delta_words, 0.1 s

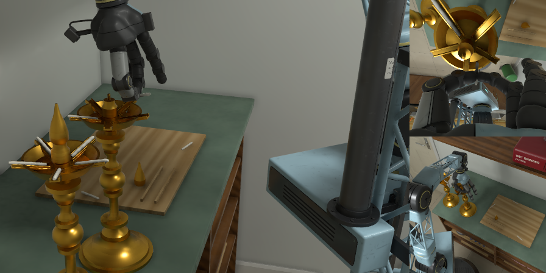R -121 396 1018, 22 98 -2, 12 0 99, 0, tips 0 -14 158, 30 101 174, 0 8 160, -30 100 174. Base. Camera 756, 1 43 90, 100 -3 0

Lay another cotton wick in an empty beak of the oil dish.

R right 3 down 2 near 23 tipnear 1 cw 4 tipright 1t500502499i500500500m500495497r500500500 B500500500
